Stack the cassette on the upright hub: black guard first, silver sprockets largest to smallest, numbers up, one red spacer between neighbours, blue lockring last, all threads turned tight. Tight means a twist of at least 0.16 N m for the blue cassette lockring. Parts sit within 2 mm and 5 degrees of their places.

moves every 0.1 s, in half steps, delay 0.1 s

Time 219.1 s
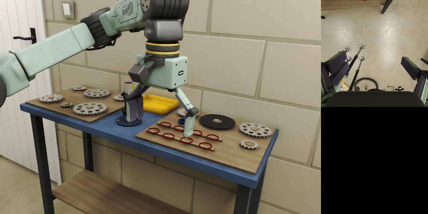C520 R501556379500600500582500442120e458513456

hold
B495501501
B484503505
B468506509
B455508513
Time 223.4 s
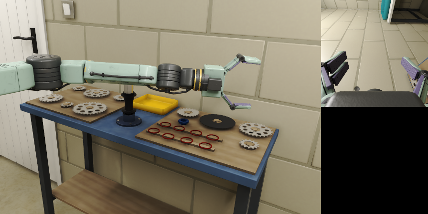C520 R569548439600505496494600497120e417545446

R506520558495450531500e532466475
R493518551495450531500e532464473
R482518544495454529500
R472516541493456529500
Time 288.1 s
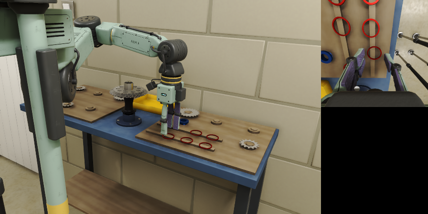C520 R510590455500600500449500414048e436521506

hold
R500514500
R500526500
R500526500e502506502
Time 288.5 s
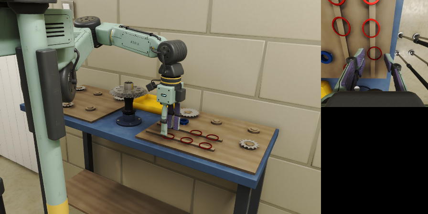C520 R510591455500600500449500414048e436521506

R502516500
R500506500
hold
R500500500500500500488
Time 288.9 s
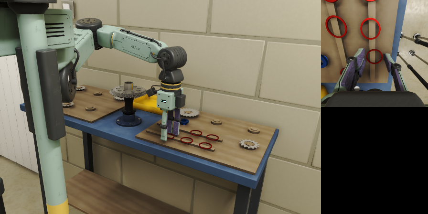C520 R510595455500600500449500414048e437523506

hold
hold
hold
hold
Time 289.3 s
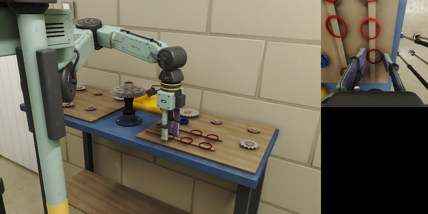C520 R510595455500600500449500414040e437523506

hold
R500498500
R500486500
R498472502
R491456509
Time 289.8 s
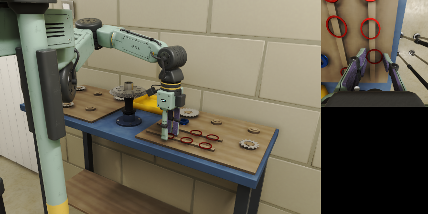C520 R510594455500600500449500414040e436522506

R482446520
R467438535e439478494
R456432546e419478492
R451432551e418484488
